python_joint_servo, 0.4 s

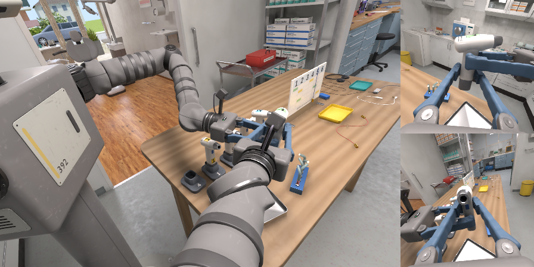R joints 103 47 -119 115 -44 -21 -29, 606 -15 1113, 58 81 -12, 81 -58 -6, 26. L joints 92 38 -114 122 -6 -60 -50, 605 -10 1078, 81 -58 -7, -58 -82 3, 32. Camera 417 -403 1392, 1 83 -56, 99 -9 -12
right.servo_j([1.798, 0.812, -2.070, 2.007, -0.773, -0.363, -0.499])
right.gripper.move(0.026)
left.servo_j([1.602, 0.656, -1.982, 2.122, -0.109, -1.049, -0.865])
left.gripper.move(0.032)

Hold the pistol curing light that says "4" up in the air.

right.servo_j([1.797, 0.812, -2.070, 2.006, -0.774, -0.363, -0.499])
right.gripper.move(0.050)
left.servo_j([1.602, 0.656, -1.982, 2.121, -0.110, -1.048, -0.866])
left.gripper.move(0.022)
